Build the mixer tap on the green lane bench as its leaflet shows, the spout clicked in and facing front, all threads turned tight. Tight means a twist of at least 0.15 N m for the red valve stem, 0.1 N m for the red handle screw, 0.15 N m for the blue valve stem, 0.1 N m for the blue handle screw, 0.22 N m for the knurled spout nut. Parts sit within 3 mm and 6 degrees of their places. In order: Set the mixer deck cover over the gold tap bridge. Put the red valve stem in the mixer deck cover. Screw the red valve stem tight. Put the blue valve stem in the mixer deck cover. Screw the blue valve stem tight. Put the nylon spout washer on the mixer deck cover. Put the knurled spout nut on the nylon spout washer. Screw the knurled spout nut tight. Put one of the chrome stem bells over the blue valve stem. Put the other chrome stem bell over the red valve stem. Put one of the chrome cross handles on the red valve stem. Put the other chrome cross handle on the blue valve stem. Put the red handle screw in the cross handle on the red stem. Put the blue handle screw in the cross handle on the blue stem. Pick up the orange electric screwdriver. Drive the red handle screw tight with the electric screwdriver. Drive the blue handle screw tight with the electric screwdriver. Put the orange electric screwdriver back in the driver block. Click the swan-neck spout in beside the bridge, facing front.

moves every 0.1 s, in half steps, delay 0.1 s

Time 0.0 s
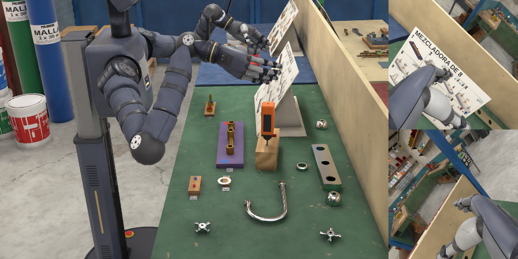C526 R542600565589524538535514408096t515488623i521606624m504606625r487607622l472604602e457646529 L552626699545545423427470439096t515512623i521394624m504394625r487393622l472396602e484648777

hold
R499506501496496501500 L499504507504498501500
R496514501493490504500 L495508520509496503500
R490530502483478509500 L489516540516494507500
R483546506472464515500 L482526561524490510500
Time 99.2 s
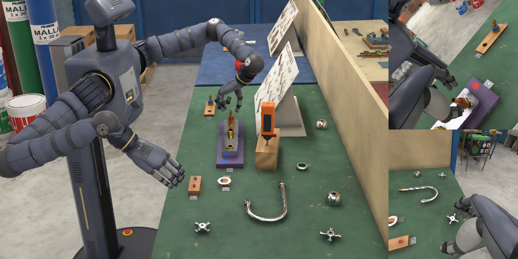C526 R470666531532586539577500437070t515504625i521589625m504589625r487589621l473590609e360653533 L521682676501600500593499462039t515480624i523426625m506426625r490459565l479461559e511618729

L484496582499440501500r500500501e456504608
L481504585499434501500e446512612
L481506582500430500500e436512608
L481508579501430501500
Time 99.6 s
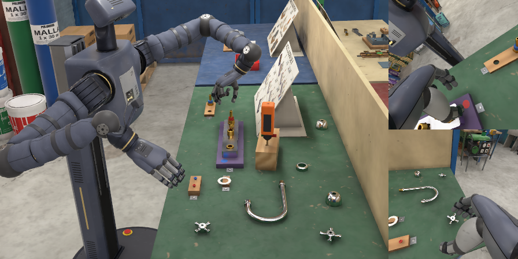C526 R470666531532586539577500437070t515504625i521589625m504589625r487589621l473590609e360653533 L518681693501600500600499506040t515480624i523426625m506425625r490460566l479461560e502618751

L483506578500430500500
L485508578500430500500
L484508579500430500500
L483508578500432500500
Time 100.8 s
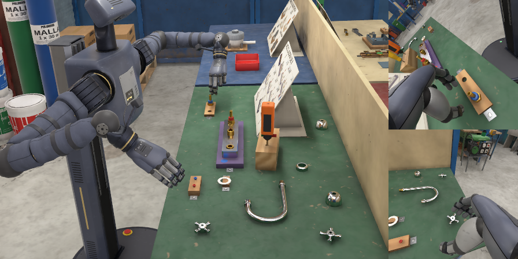C526 R470666531532586539577500437070t515504625i521589625m504589625r487589621l473590609e360653533 L509688739500600500521500598040t515481624i523426625m506425625r490460566l479461560e446643791

hold
L500500500
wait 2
L497506500500498500500
L494512500500496500500
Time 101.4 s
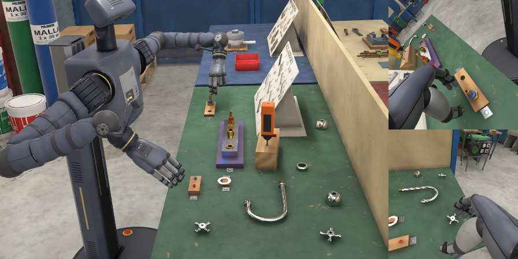C526 R470666531532586539577500437070t515504625i521589625m504589625r487589621l473590609e360653533 L509688740500600501520500598040t515480624i523426625m506425625r490460566l479461560e445643792

L487524502499492499500
L483534500499488499500
L479542502500488500500
L480544500500488500500
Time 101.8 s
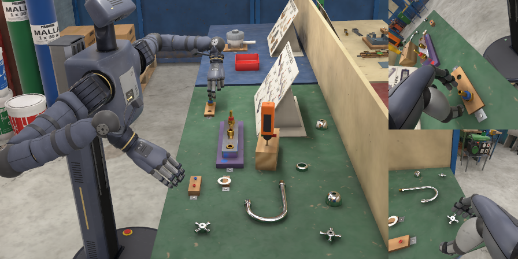C526 R470666531532586539577500437070t515504625i521589625m504589625r487589621l473590609e360653533 L506694741500600500513500599040t515480624i523426625m506425625r490460566l479461560e440645792

L486540500500490500500
L492530500500494500500
L496518501
L499510501500498500500
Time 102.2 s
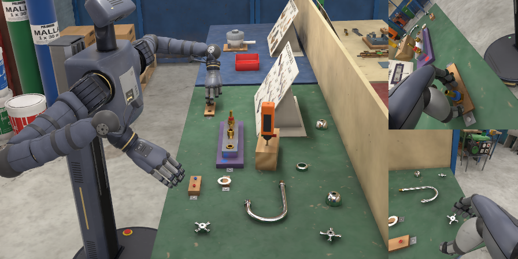C526 R470666531532586539577500437070t515504625i521589625m504589625r487589621l473590609e360653533 L503702741500600500507500600040t515481624i523426625m506425625r490460566l479461560e436646792

hold
L500502500
hold
hold
Lt500496500i500503500m500504500
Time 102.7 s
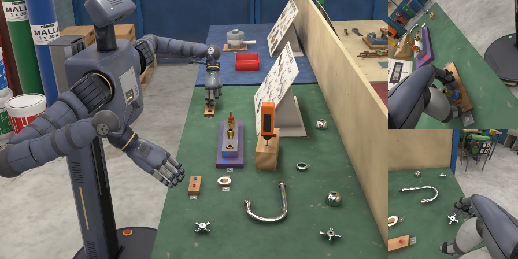C526 R470666531532586539577500437070t515504625i521589625m504589625r487589621l473590609e360653533 L503703741500600500506500600040t515480624i523426625m506425625r490460566l479461560e435646792

Lt500495500i500504500m500505500
hold
Lt500496500i500504500m500505500
Lt499496500i500504500m500505500
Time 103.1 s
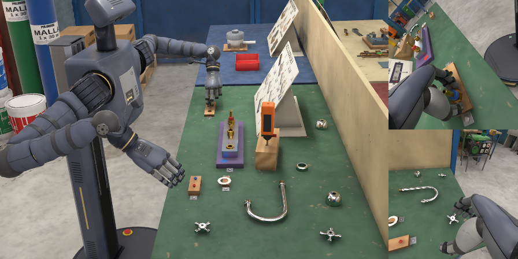C526 R470666531532586539577500437070t515504625i521589625m504589625r487589621l473590609e360653533 L503703741500600500506500600031t516476624i523430625m506430625r490460566l479461560e435646792

Lm500505500
Lt500496500i500504500m500505500
Lt500496500i500504500m501500500
Lt500496500
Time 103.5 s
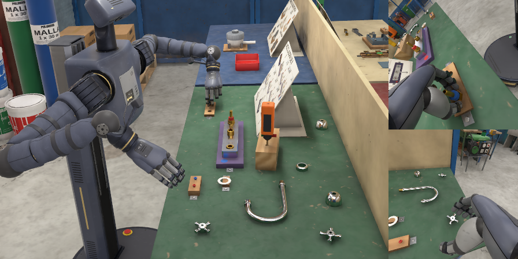C526 R470666531532586539577500437070t515504625i521589625m504589625r487589621l473590609e360653533 L503703741500600500506500600022t515472624i523435625m506435626r490460566l479461560e435646792

Lt500499499i500499500m500501499
Lt501493498i500502499m500505498r500500499l500500499
Lt501487496i499506498m499508497r500500497l500500497
L500498500t502483495i499508498m499509497l501500497
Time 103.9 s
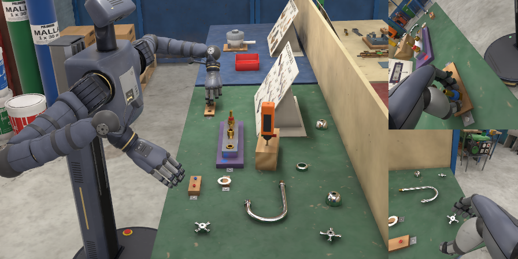C526 R470666531532586539577500437070t515504625i521589625m504589625r487589621l473590609e360653533 L503703741500600500506500600021t515471624i524435625m506435625r490460566l479461559e435646792

L499492499t501484495r500500497
L499484499r500500497l501499497
L500474500
L500468500i499508498r500500497e499508499
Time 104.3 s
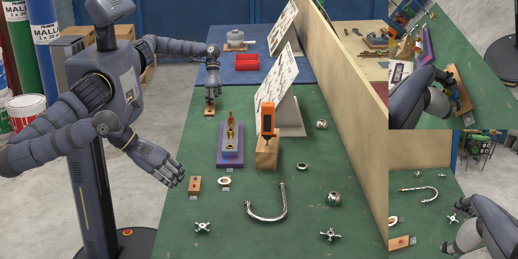C526 R470666531532586539577500437070t515504625i521589625m504589625r487589621l473590609e360653533 L503701741500600500506500600019t515469624i524436625m506436625r490460562l479461555e435646792

L500472500r500500497l500500498
L500480500
L500488500r499499497l500500498
hold
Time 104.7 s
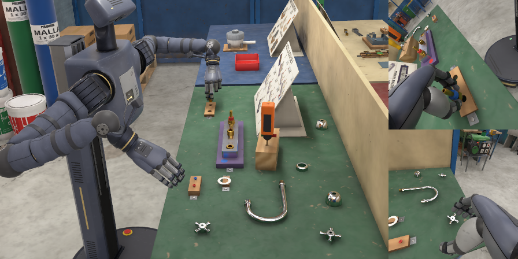C526 R470666531532586539577500437070t515504625i521589625m504589625r487589621l473590609e360653533 L503695741500600500506500600017t516469624i524437625m505436625r491460559l479460553e435647792

hold
Lt500486496i499506498r500499499l500499499
L501498499
L508490494500494500500
L520478488500486500500m501509497r500499499l500499499
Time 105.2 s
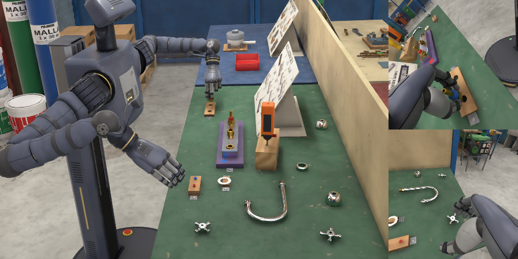C526 R470666531532586539577500437070t515504625i521589625m504589625r487589621l473590609e360653533 L503695741500600500506500600017t515469624i524437625m505436625r490458557l479459551e435647792

L538458475500474500500
L553440463500464500500
L564426454501454499500
L569422444500446497500
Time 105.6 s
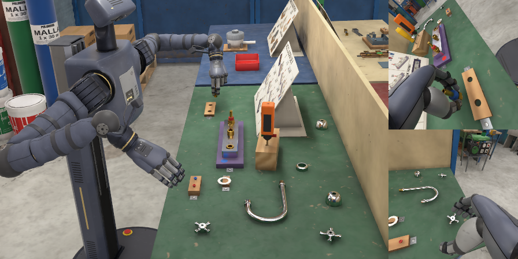C526 R470666531532586539577500437070t515504625i521589625m504589625r487589621l473590609e360653533 L510687736500600500488500599017t515469624i524437625m507436625r490458556l478458550e440645792

L557432430499442499500
L539450420500438500500
L517472411500438500500
L504486404499440499500
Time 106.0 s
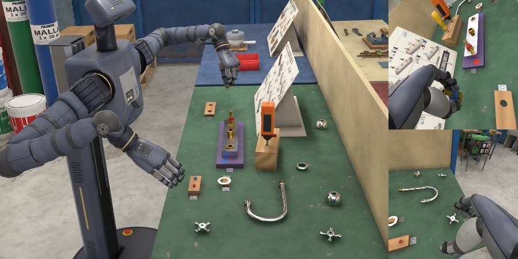C526 R470666531532586539577500437070t515504625i521589625m504589625r487589621l473590609e360653533 L522673722499600501449499586017t515469624i524437625m507436625r490458556l478458550e451639791

L496496401499440499500
L493498401499440499500
L490500401499440499500e604438448
L492500400500440500500e623428422
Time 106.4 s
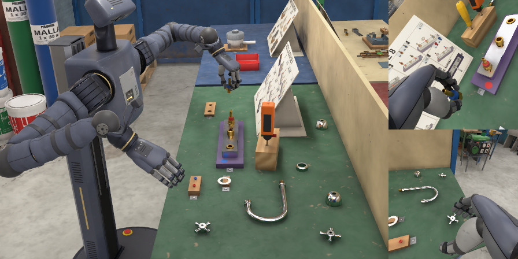C526 R470666531532586539577500437070t515504625i521589625m504589625r487589621l473590609e360653533 L522671701500600501417499556017t515469624i524437625m507436625r490458556l478458550e466631786

L493496398500438500500
L491500391500434500500
L491498386499430499500
L490500381499430499500
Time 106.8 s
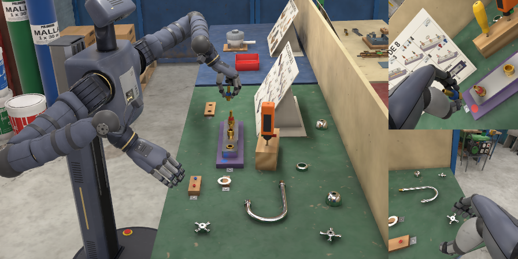C526 R470666531532586539577500437070t515504625i521589625m504589625r487589621l473590609e360653533 L520671679500600501401500513017t515469624i524437625m507436625r490458556l478458550e493616763

L490500381500430500500
L490498381500430500500
L490500384500430500500
L490508390500436500500
